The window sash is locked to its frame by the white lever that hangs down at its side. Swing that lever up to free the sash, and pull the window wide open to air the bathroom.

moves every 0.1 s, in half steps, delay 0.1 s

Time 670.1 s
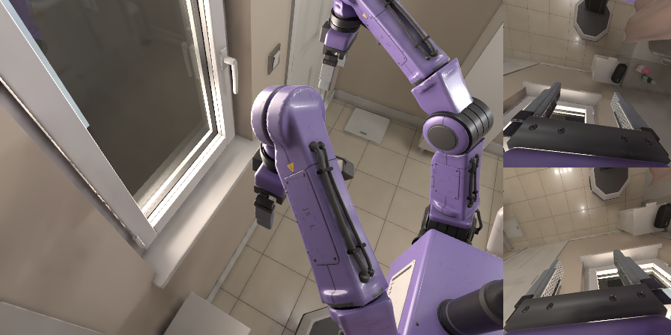C555 R549625408500600500451500413094e597610351 L511625319500600500451500413094e538612251

hold
R493508508503500503500 L497504503502506499500
R482522519506502508497 L492510506509516498497
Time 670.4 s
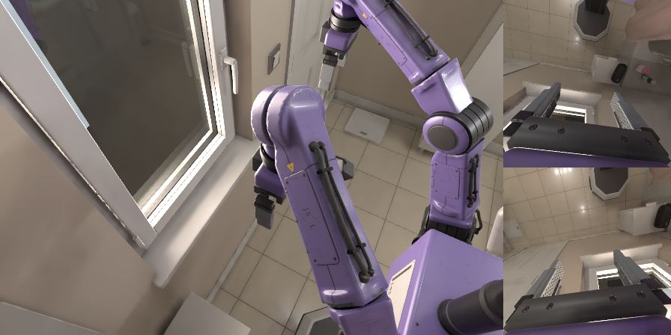C555 R549625408500600500451500413094e597610351 L511625319500600500451500413094e538612251

R467542539513506516500 L487520513516530495500
R450562559520508525497 L480530519525544495500
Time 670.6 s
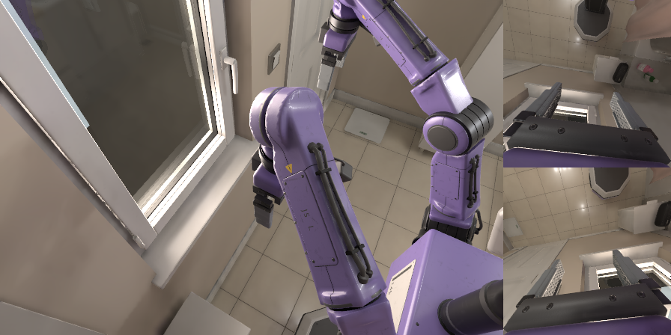C555 R548627409498600501451500413091e597610351 L510626319501600502448502415091e538612251

R435582579526514535500 L475538526532558495500
R421596593532520543496 L471542531539568497495
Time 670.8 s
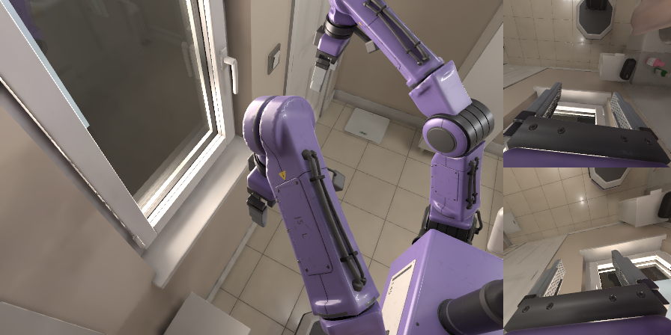C555 R544632414492599506449501414088e596610350 L509628321503600508438508422091e536611248

R411604600536530553500e477498459 L469544535544574500500
R406604600538540562497e472500456 L471544537547576503500
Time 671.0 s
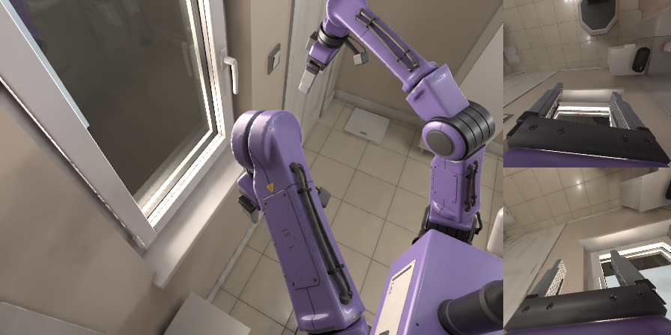C555 R537639420481597514444501417084e595609348 L507632323506598517425516435086e532611243

R408596590534550570500e473502455 L471542537550576508500
R416584574526558577497e478502461 L473540537551576512495
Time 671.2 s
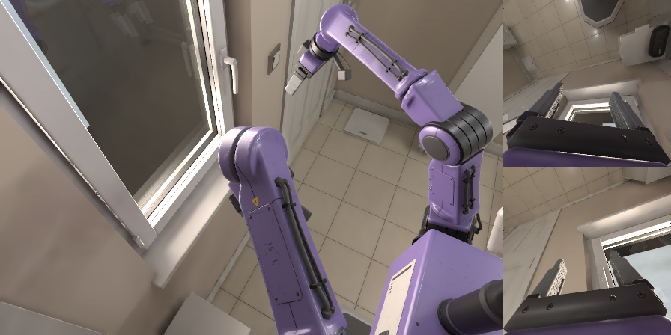C555 R529648428467591525436498423081e593609345 L505635326510596527414522454086e528612239

R426568558516562580500e486502470 L475536536554574516500e425540445
R436554542504562581497e495500481 L476534537555572520500e424546451
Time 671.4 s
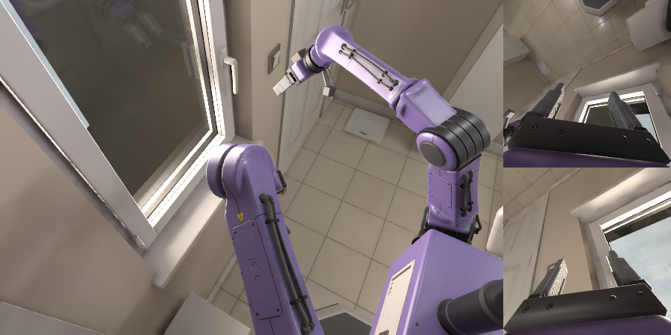C555 R522654433454581536427489433078e591610342 L502639329514592537406524475081e522614234

R446542529494562582500e508496494 L477532539556570524500
R453532518484560582497 L480532539558568527495
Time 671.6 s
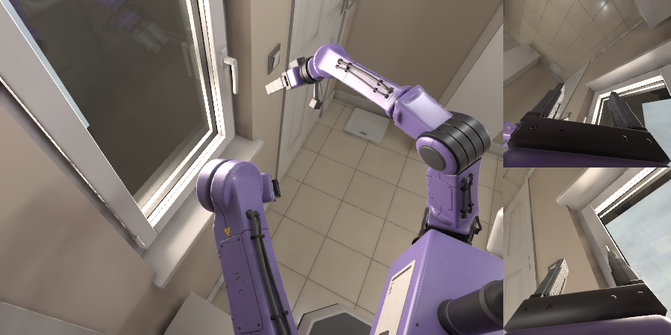C555 R517658436445570545421473445075e590610340 L501641332518587547402522497081e517617230

R459524510479556582500 L482528538558562530500
R465516505473550578500 L485526535556558531500
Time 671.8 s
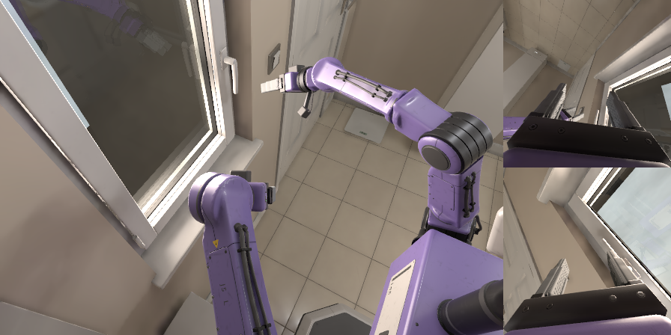C555 R513661438438559552421454459072e591609340 L499644335521580556402513518076e511621227

R469516500468546575500 L485522535556552534500
R473512496462542577500e652534675 L486520537556552537500
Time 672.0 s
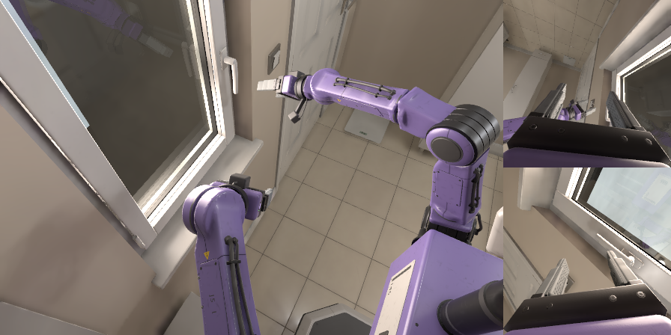C555 R510662438434549556429436472072e596608344 L498646337524573564406502534076e506626224

R474506493458540578495e649568693 L487520539560550542495
R474494493454538583500 L489518540562548545500
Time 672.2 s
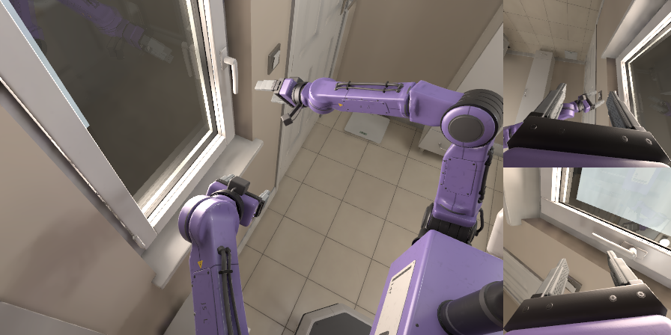C555 R508665438432543559440421488067e606609356 L497648340527565571412487545071e502630223

R473486496453536585500 L487516539563544546500
R475488497450534584500 L486514537566540549500
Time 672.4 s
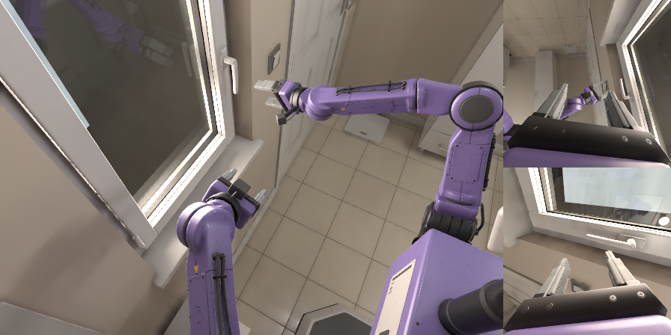C555 R506664437429535561458409503067e616615370 L496649344529557577421469553071e498636221

R476490496447530584496 L488512536567536551495
R479494499444526584500 L491510536568532553500
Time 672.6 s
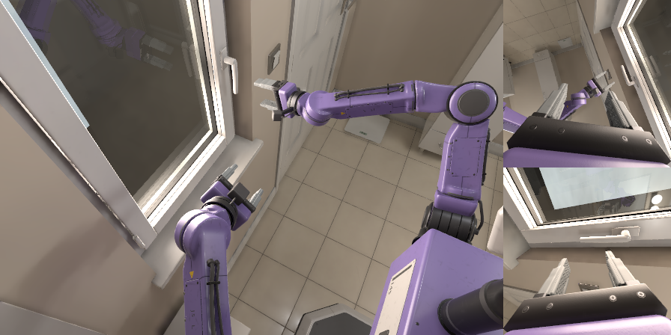C555 R504663437428528564479404519063e621623380 L495650347531547583432450554066e495642221

R481496502444524584500 L493510539568528555500
R481498505443522582500 L494508541568524555500
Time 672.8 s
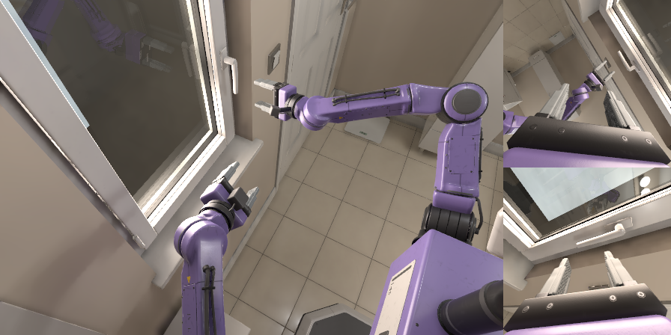C555 R502663436427521565502406534063e623630387 L494651349533536587445432549066e492648221

R479498506442518581496 L496506539568518558495e473612524
R478498505440516582500 L496502537569514557500e480614529
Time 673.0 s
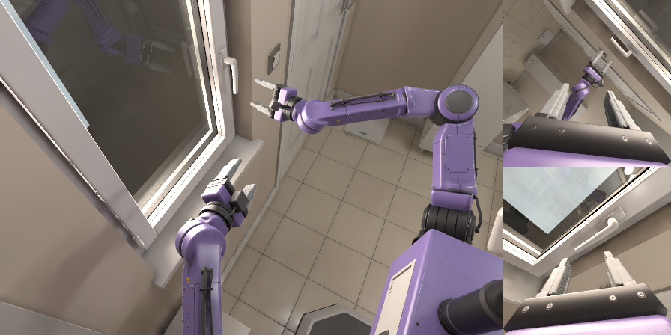C555 R501663437427516567524415547059e623636391 L494652353534525590459417538061e489656222

R479500506439512580500 L496500537571510559500e486622537
R479500509439510580500 L499498537571504559500
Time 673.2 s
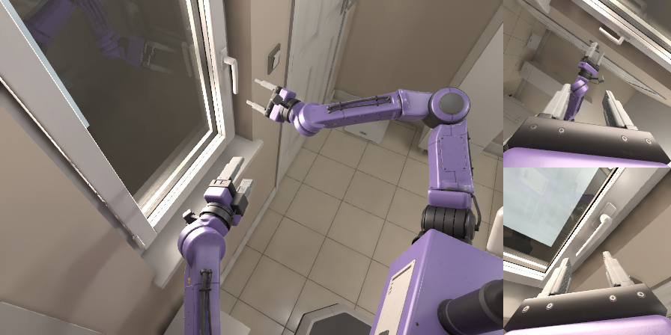C555 R499663437427511568543431558059e622641395 L494652356535514593474406524061e487664224

R480500511439508578500 L499498537568500558496
R482502512443508572500 L502498534563496555500
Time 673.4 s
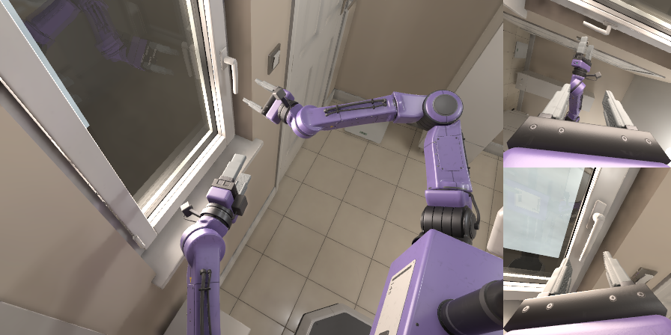C555 R497663438427507568557452566059e621646397 L494652358536502593490401506057e486673227

R483502511449506564497 L501496530556494547500
R486502509459504551500 L500496523546494537500
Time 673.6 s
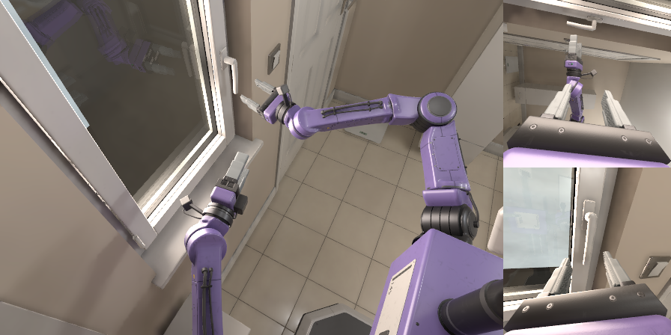C555 R496663439428503569566474571059e619649398 L494651361535492593505401490057e487682231

R491500508471502537500 L500496516533494525500
L502498509520496515500
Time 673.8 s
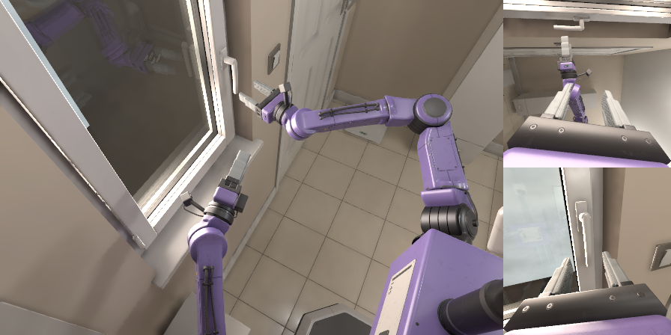C555 R495663440428501570569492572056e618651399 L494651363535484592515404478057e488689235

R498500501493500511500
hold
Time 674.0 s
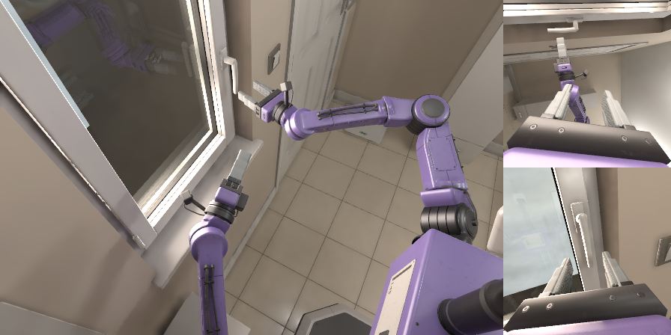C555 R494663440428501570570499572056e617652400 L494651364535481592519406473057e490693237

hold
hold
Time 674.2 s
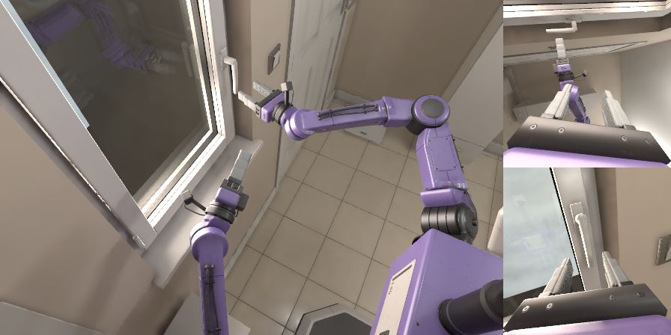C555 R494663440428500570570500572056e617653400 L494651364535480592520406472057e490694237

hold
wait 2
R484502518500500500496
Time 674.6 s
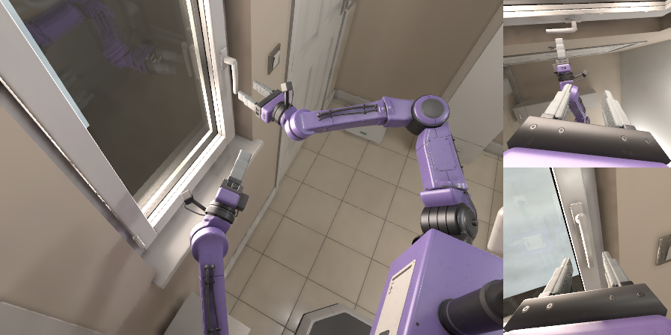C555 R494663440428500570570500572056e617653400 L494651364535480592520406472057e490694237

R463506537500500500490
R443508559
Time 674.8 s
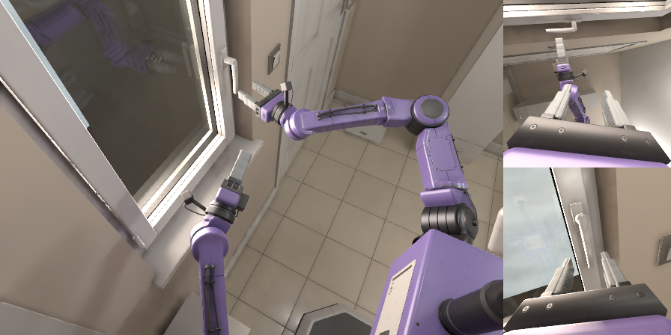C555 R493663441428500570570500572046e617653400 L494651364535480592520406472057e490694237

R433508570500500500494
R436506565
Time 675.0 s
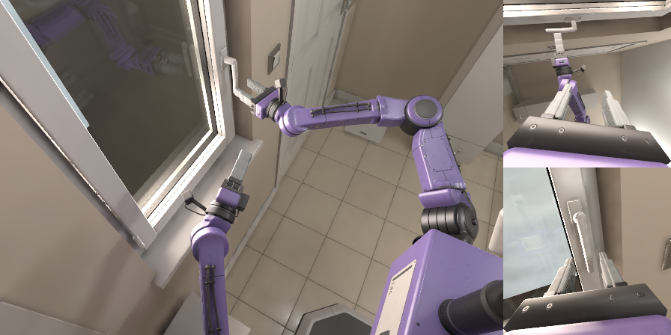C555 R489664446428500570570500572040e612652399 L494651364535480592520406472057e490694237

R449502552500500500494
R465500533
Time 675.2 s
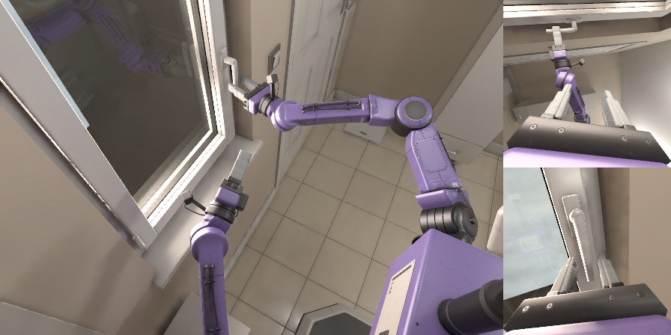C555 R483665451428500570570500572034e606653399 L494651364535480592520406472057e490694237

R481498521500500500466
hold
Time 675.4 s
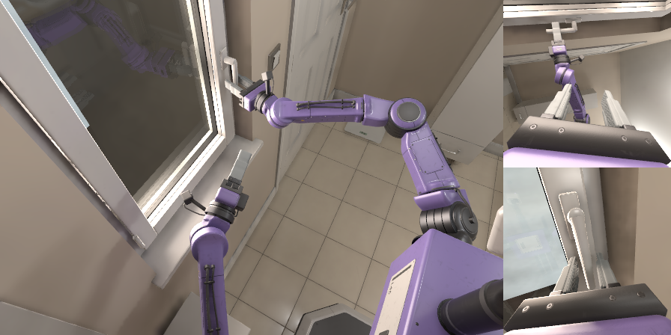C555 R481665454428500570570500572020e602653398 L494651364535480592520406472057e490694237

hold
hold
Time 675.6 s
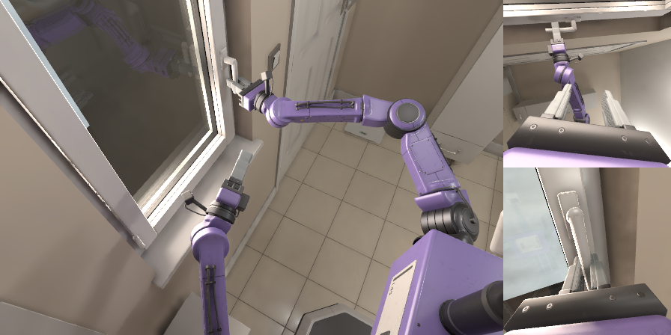C555 R481665454428500570570500572017e601653398 L495651364535480592520406472057e490694237

R494498505498500501500
R490500498489500506500
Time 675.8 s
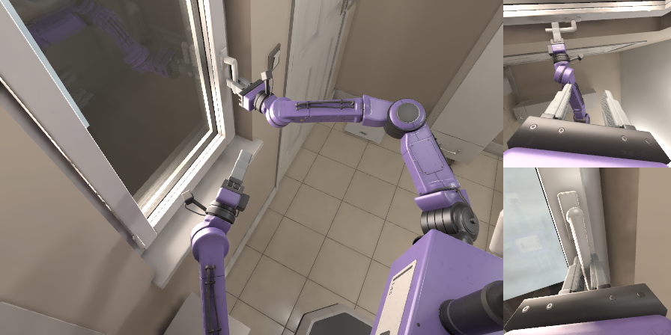C555 R481665454428500570570500572017e601653398 L494651364535480592520406472057e490694237

R487500490476500515500
R478498476458500524500
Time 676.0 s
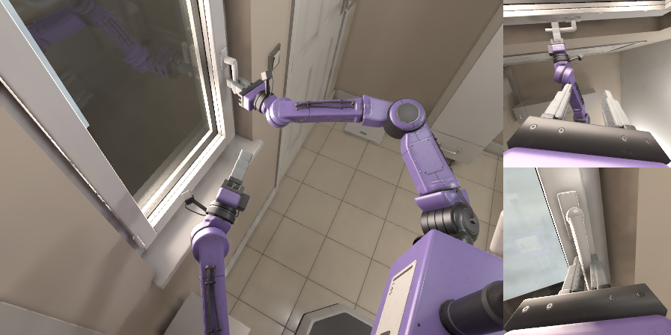C555 R481665454428500570570501571017e601653398 L494651364535480592520406472057e490694237

R471494464440498534500
R467490452431498538500
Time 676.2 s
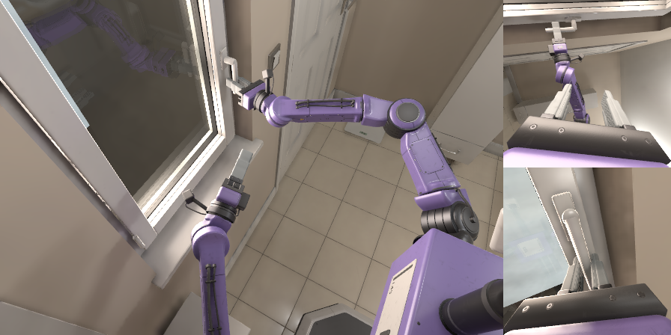C555 R480665453429503570570512570019e601653398 L495651364535480592520406472057e490694237

R461484446426498542500
R461476446427498544500
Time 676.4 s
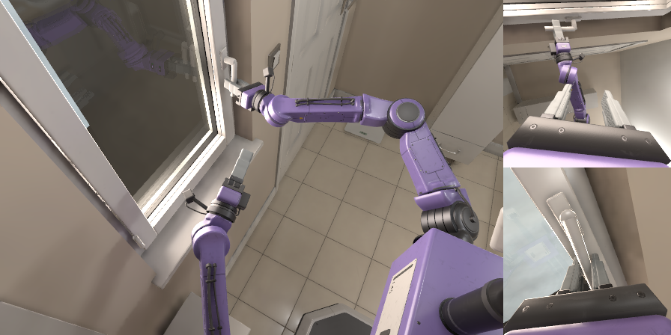C555 R479664450428509569568531567020e600653397 L495651364535480592520406472057e490694238

R463470448426498545500
R464462452427498544500
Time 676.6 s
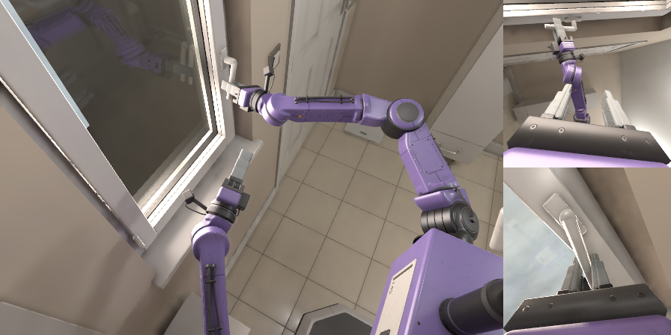C555 R477664447427514567564550559020e599653397 L495651364535480592520406472057e490694237

R466456455428498545500 L495500497500500500500
R468450461428498545500
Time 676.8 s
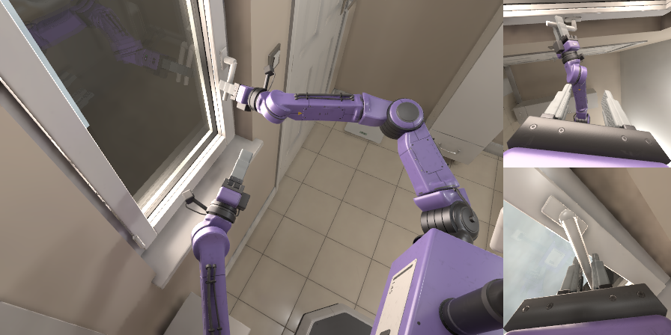C555 R475662443425519564558566547020e599653397 L495651364535480592520406472057e490694237

R472446466428500545500 L496500498
R477442472428500545500
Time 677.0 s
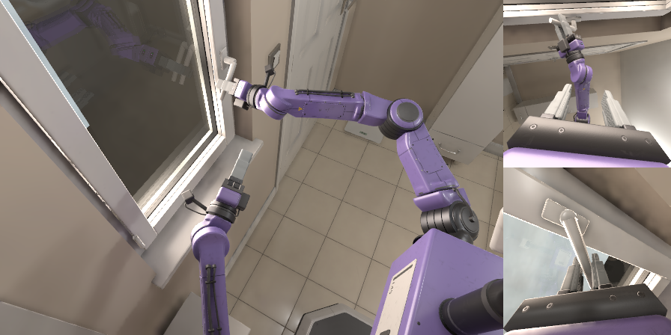C555 R473659441423523560550580534020e598653397 L494651364535480592520406472057e490694237

R480440478428500545500
R482442484434500543500
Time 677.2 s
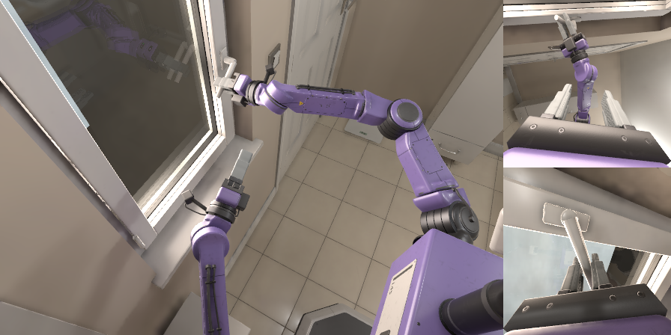C555 R472656438421526555542589518019e598653397 L494651364535480592520406472057e490694237

R487446490441500538500 L497502500
R489454496453502531500
